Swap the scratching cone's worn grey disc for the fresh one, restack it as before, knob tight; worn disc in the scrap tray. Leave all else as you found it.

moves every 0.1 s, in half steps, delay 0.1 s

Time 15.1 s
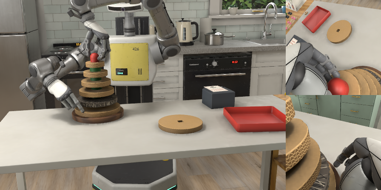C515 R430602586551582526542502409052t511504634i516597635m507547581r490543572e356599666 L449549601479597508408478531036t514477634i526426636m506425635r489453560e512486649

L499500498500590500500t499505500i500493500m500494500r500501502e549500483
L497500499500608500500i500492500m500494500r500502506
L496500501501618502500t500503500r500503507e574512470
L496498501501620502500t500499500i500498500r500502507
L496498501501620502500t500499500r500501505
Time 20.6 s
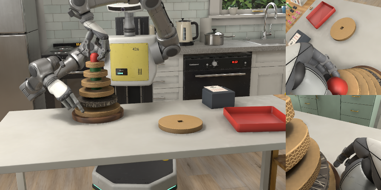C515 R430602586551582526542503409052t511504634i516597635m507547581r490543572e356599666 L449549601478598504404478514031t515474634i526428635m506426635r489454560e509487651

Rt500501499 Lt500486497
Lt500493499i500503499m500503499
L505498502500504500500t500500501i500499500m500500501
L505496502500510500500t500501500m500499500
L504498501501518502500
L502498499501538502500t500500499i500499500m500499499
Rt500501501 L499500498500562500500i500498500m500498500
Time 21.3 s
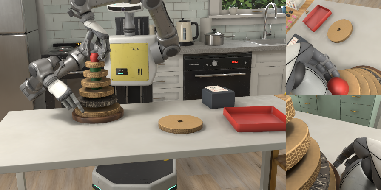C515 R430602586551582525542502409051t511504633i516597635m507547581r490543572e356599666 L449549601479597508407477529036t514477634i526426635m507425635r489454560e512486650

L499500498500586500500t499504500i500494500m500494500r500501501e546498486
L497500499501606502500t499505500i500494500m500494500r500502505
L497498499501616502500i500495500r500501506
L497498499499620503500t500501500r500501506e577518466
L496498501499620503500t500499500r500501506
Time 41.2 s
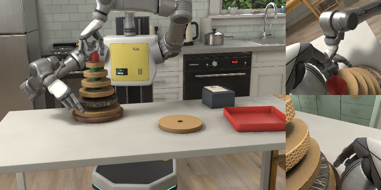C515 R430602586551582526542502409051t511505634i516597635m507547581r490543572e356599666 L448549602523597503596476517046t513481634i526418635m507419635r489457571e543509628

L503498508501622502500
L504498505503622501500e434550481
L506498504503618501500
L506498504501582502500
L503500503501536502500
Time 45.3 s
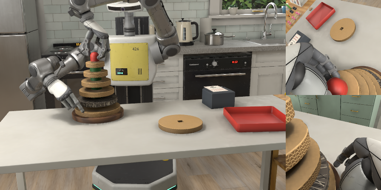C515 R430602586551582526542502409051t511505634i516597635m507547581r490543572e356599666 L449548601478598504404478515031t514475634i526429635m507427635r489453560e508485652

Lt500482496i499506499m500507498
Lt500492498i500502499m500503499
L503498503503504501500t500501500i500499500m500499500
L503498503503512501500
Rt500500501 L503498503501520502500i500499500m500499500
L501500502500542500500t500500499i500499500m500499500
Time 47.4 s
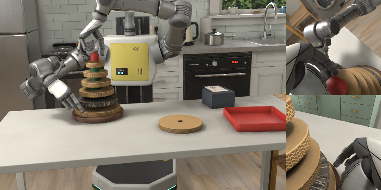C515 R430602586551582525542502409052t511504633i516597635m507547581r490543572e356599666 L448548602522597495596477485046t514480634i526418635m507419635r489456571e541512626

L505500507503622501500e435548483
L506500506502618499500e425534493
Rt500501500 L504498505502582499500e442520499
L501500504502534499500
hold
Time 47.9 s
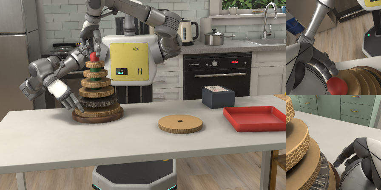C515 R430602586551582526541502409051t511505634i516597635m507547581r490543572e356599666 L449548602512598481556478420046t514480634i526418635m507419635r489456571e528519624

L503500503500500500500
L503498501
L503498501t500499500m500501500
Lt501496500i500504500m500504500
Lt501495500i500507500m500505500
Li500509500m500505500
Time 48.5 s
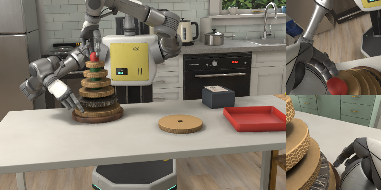C515 R430602586551582526542502409051t511505634i516597635m507547581r490543572e356599666 L449548602512598481556478420039t514477634i526422635m507422635r489456571e528519624

Lt501496500i500504500m500505500
L503498501500498500500t500501500i500500501m500501500
L503498501500494500500t501489498i499503500m499504499r500500499
L501500502500486500500t502475493i498510497m499510496r500500497
L501500502500478500500t503465488i498516495m499516494
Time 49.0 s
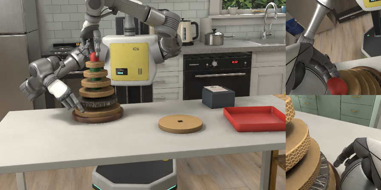C515 R430602586551582526542502409051t511504634i516597635m507547581r490543572e356599666 L449548602513598482560478423032t515474634i525427635m507425635r489456570e529519624

L501498502500458500500t503469489i498513495r500500497
L498498501500434500500t503469490i498514496m500516495r500500497
L497498499498410501500t502474492i498511497m500513496r500500497e550472510
L499498498498392501500t502473492i499512497r500500497
L501498496500384500500t501476493i499510497m499512496r500499497e549450523
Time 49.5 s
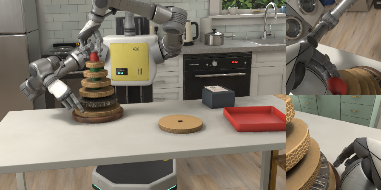C515 R430602586551582526542502409051t511505634i516597635m507547581r490543572e356599666 L448548602522597494595477477030t515473634i526428635m507426635r489456565e540513626

L501498496500382500500t501478494i499509498m499511497r500499497
L502498495498382501500t501481495i498508498m500510497r500499497e517436536
Rt500501501 L502498495498382501500t500482495i499507498r500499498
L504500494500382500500t500483496m500509497
L507500495500382500500t500482496r500498499e464440542
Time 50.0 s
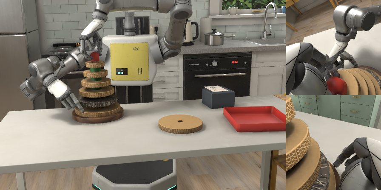C515 R430602586551582526542502409051t511505634i516597635m507547581r490543572e356599666 L448548601515597517564477574031t515474634i526428635m507426635r489455561e543497636

L509498497499382498500t500481495e448442546
L509498497499382498500t500480495m499510497e437454544
Rt500500499 L510500499499382498500t500481495i498508498e427466539
Rt500499499 L511500500499382498500t500480495e419476535
L509500501499382498500t500480495e415486530
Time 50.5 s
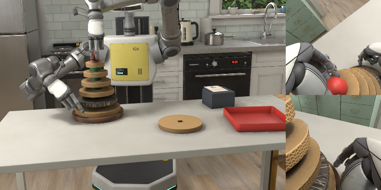C515 R430602586551582526542502409051t511505634i516597635m507547581r490543572e356599666 L448548601492597522463476590031t515474634i526428635m507426635r489453560e527484647

L510500503499382498500t500480495e416498526
L510500505501382497500t500480495e416508519
L508500506501386497500t500480495e422516513
L506496506501424497500t500480495i499506499
L506490504499470498500t500480495m500509497
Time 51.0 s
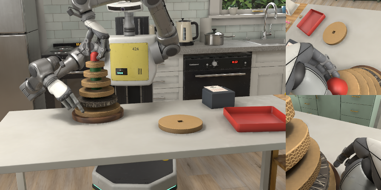C515 R430602586551582526541502409051t511504633i516597635m507547581r490543572e356599666 L449548601478597506404477518031t514474634i525428635m506427635r489453560e509485652

L505480502t500480495
Rt500500501 L503472503t500481495m500508497
L503468503t499482496
L503472503t499483496i499505499
L501484502t498488497i499504499m500506498
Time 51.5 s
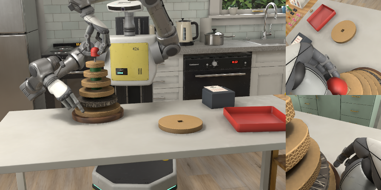C515 R430602586551582526542502409052t511504634i516597635m507547581r490543572e356599666 L449542601478597505404477516031t515474634i526428635m507426635r489453560e508484654

Lt498490498i500503499
Lt498490498
Lt498489498
L504498501t498488497i499504499
L518490502500510500500t498488497
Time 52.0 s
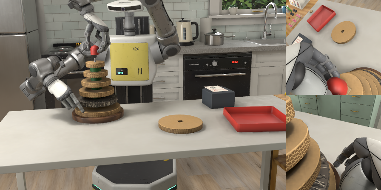C515 R430602586551582526542502409051t511504634i516597635m507547581r490543572e356599666 L449541601478597505404477517032t515474634i526427635m507426635r489453560e508484654

R501502504t500500499 L537482504500524500500t498488497
R501496502 L558488503500542500500t498487497i499505499m500508497
R497488499 L571506502500556500500t498484496i499507499m500509497e596478496
R490472497498502501500 L574534506501562502500t498481495i499508498m500510496
R481458500499504503500 L568558508501562502500t498480495
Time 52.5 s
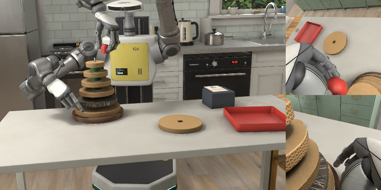C515 R429599586551582525541502409051t511504633i516597635m507547581r490543572e356597666 L464543602482597514419477553031t515474634i526428635m507426635r489453560e530478653

R482448515498516505500 L566574506500562500500t498481495
R487444536497530510500 L566578506500564500500t498481495i499507498
R493440558497542516500 L565578509500564500500t498482495
R499438570496550518500 L567578508500562500500t498482495e594538479
R504448564495546517500 L562580508500562500500t498481495e591544481
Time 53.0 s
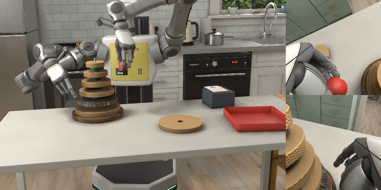C515 R425585595547588507512502401051t511504633i516597635m507547581r490543572e347589672 L482564603493597522463477590031t515473634i526428635m507426635r489453560e557485647

R503462550496536514500 L555584506501564502500t498481495e588554479
R502478529499520509500 L548590504501562502500t498481495
R501490510501508502500 L540594505501562502500t498481495
L536596504501562502500t498481495
L534596505499560503500t498481495e554570479
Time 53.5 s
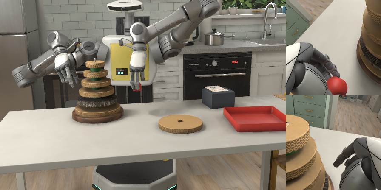C515 R425580602542591497493500400051t511504633i517597635m507547581r490543572e345584672 L494588605506597522520477595031t515473634i526428635m507426635r489453560e578502642

L527590505499550503500t497481495
L520582503500538500500t497481495
L513568502500522500500t497481495
L504552501t497481495
L503534501t497486497i499505499m500508498
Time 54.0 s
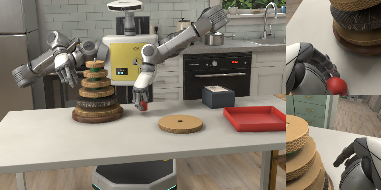C515 R425580602542591498494500400051t511504633i517597635m507547581r490543572e345584672 L499609605512597519548477585031t515473634i526428635m507426635r489453560e584516637

L502518499t496488497i499504499m500507498
L501506502t496487497
L501504502500500500500t497484496i499504499m500507498
R503500501 Lt497481495i499506499m500509497
Lt497478494i499507498m500510497
Lt497478494
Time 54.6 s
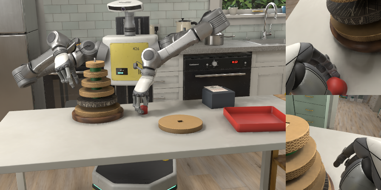C515 R425580602542591498494500400051t511504633i517597635m507547581r490543572e345584672 L499611605512597519548478585031t514474634i525429635m507427634r489453560e585518636

Lt497478494
L501498502500500500500t497479494i499506499
Lt497479494
Lt497479494
Lt497479494i499507498
L501498502t497480494
Lt497480494
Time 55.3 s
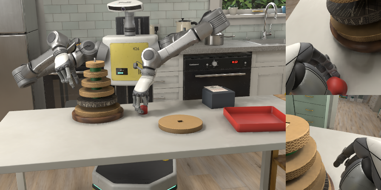C515 R425580602542591498494500400051t511504633i517597635m507547581r490543572e345584672 L499610605512598519548478585030t515474634i526428635m507426635r489453560e585518636

Lt497480494
Lt496480494
Lt497484496i499506499m500508497
L503502501t499494499i500502500m500503499
L503504501t500501500i500499500m499500500
L503504501m500499500
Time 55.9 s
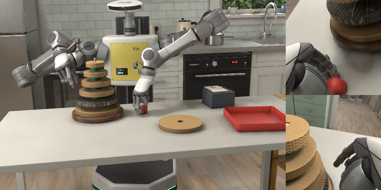C515 R425580602542591498494500400051t511504633i517597635m507547581r490543572e345584672 L499611605512598519548478585032t514474634i526428635m507426635r489453560e585518636

Li500499500
Lt500500499i500499500m500499500
Lt500502500i500497500m500497500
Lt499506500i500491500m500493500r500501503
Lt498509500i500489500m500490500r500501505
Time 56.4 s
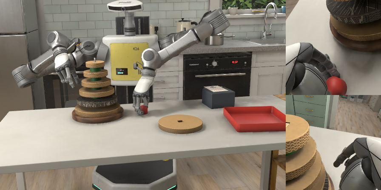C515 R425580602542591498494500400051t511504633i517597635m507547581r490543572e345584672 L499611605512597519548478585037t514477633i526424635m507423635r489453560e585518636

Lt498511500i500488500m500489500r500501506
Lt498511500i500489500m500490500r500501506
Li500489500m500492500r500502505
Li499490500r500502504
L501502502502500499500i499491500
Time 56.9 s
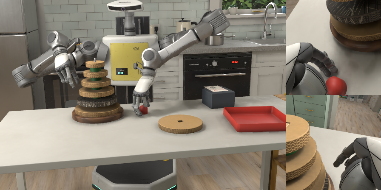C515 R425580602542591498494500400051t511504633i517597635m507547581r490543572e345584672 L499611605512598519548478585067t512491634i526410635m507407635r489456569e585518636

Li500492500
L502502499
hold
L503500501i500493499
L501494502
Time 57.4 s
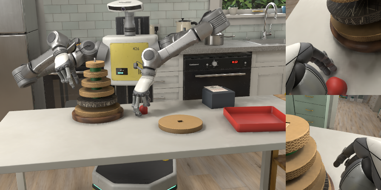C515 R425580602542591498494500400051t511504633i517597635m507547581r490543572e345584672 L499611605512597519548478585070t512492634i525406636m507406635r489457571e585518636

L498478501500498500500
L494458500499494504500i500502500
L481442500498484511500i500505501
L463436496495474521500i500505501
L447434493494464530500e494490502
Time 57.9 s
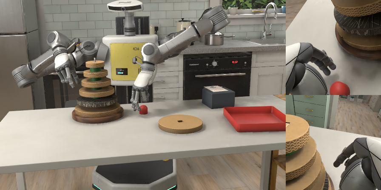C515 R426580602542591498494500400051t511504633i517597635m507547581r490543572e345584672 L495601605504598519542481589071t512492634i525404635m507406635r489457571e586514639

L438434492491456535500i500502500
L432434492490454538500
L434438494492454537500
L446448496494462532500
L459460498493472524500
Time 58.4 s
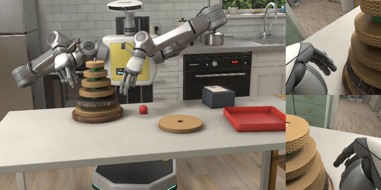C515 R425580602542591498494500400051t511504633i517597635m507547581r490543572e345584672 L477584602468595506507496600070t512492634i525407635m507406635r489457571e581514636

L477476500495484515500
hold
hold
hold
Li500499500m500501500
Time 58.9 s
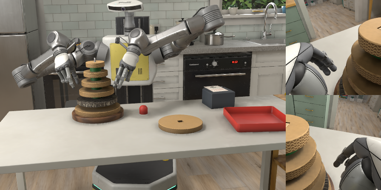C515 R425580602542591498494500400051t511504633i517597635m507547581r490543572e345584672 L472580601460592500497499600070t512492634i525407635m507406635r489457571e579514635

Lt499503501i498495501m499513496
Lt498510501i495488501m498532483
Lt498515500i494486500m499540463
Lt498513499i493488498m501531452
Lt499508498
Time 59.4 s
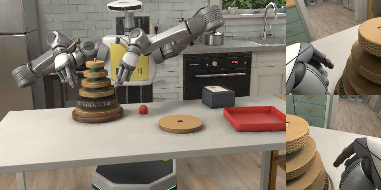C515 R425580602542591498494500400051t511504633i517597635m507547581r490543572e345584672 L472580601460592500497499600071t509507634i519390635m506449597r489457571e579514635

hold
Lm500501496
hold
Rt501504500i500496500 L501500502t501494501i500503501m500500499
R503502501501500502500t500506501i500495501m500500498r500501499 L499502503t501490501i500507501
R505504502t501503500i500499500m499500500r500501500 L499504503t502488501i500510501
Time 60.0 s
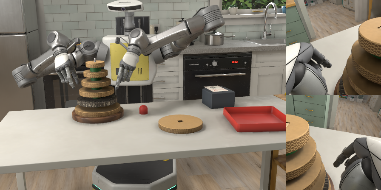C515 R425580602542591498494500400048t511506633i517595635m507547581r490543571e345584672 L472580601460592500497499600069t509507633i516391635m507453581r489457571e579514635

R507506502t500501500i500499500 L498508501t502489500i500510499e492500496
R509508501m500500501 L496510501t501495500i500509499e490502495
R507510502501500502500 L494510502t501495500i500502500e491506493
R508510504 L497510503i500503500e493510492
R508508504 L497508503t500495500i500505500m500500499
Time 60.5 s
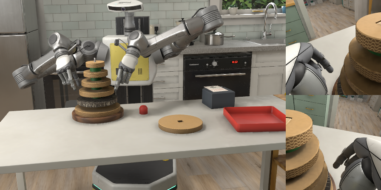C515 R427582602541591498494501400045t512509634i517593636m507547580r490544571e346585671 L471583601460592500497499600049t511494634i516404635m507453580r489457571e577515633

R508508504 L497508503t500499500i500501500m500499500
R507510502499502503500 L496510501i500501500m500499500
R509510501 L494510502i500499500m500500501
R511506502 L494508502
R511504502 L491504503
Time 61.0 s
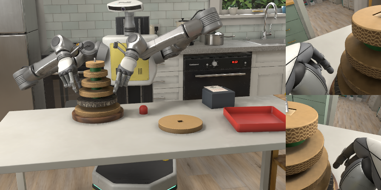C515 R429585602540592498493501400045t512508634i517593636m507547580r490544571e347587671 L469586601460592500497499600046t512492634i516407635m507453581r489457571e575517631

R516502503 L488502502
R518500502 L485500501
R515498501 L490498501
R511498502 L492498503
L497498503500500500500
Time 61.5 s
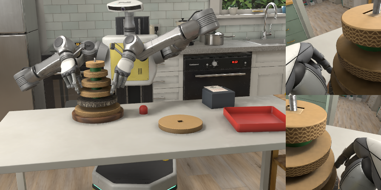C515 R431586602540592498492501400047t512507634i515595635m507547580r490544571e349587669 L466586601460592500497499600047t512492634i515406635m507453581r489457571e572518630

Lt500499500
Rt500501501 L497498503
R509498501i503497501 Li502501500
R509496501t500502501 L499494503t500498500
R507490502t500503500i502496500m500500499 L499490503i502502501
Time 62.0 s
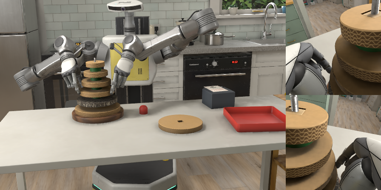C515 R431586602540592498492501400049t511506634i514595635m507547580r490544571e349587668 L466586601461592500497499600048t511493634i515405635m507453581r489457571e572517630

R508478504t500505500i502495500m500500497r500500497 L497476503i502502501
R508462504t500505500m500500496 L497460503i503502501
R508444504r500500497 L497444503t500497500i502504500m500500499e500462519
R507430502t500504500m500500497r500500497 L497430503t500495500i501505500m500500497r500500498
R507422502 L497420503t500495500m500500496r500500497
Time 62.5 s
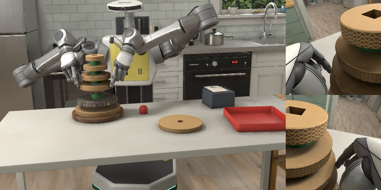C515 R432575602540592498492501400048t511507634i514595635m507547576r490544568e349580665 L466575601460592499497499600048t511493634i515406635m507453580r489457570e573510634

R507418502 L499416503t500496500r500500497
R508418504 L499416503t500496500m500500497r500499497e502454529
R508418504 L499416503e500456530
R508418504 L497418503e499462526
R507422502 L498424505t500496500m500500499e498468524
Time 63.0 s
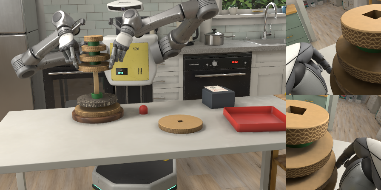C515 R432554602540592498492501400048t511507634i514595635m507547575r490544566e352565658 L466555601460592500497499600047t511493634i515406635m507453575r489456566e574498642

R507434502e504440492 L499432503i502503500e497474520
R508450504e497444503 L499448503e499488509
R506466504e498466501 L497466503e496490506
L497484503t500497500
Lt500498500i501502500m500500501r500500501
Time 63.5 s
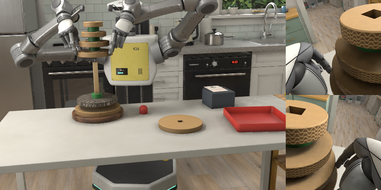C515 R432543602539592498492501400048t511507634i514595635m507547575r490544566e351554658 L466544601461592500497499600048t511493634i515406635m507453575r489456566e574494646

Lm500500502
L497496503i501501501r500501502
R505496496500500500500 L494494496m500500502
R500492483 L491492480501502502500t500498500r500500502
R494488464500502500500 L486490460501504502500t500496500i502504500r500500501
R488484443500506500500 L479486435501506502500t500495500m500500499r500500499
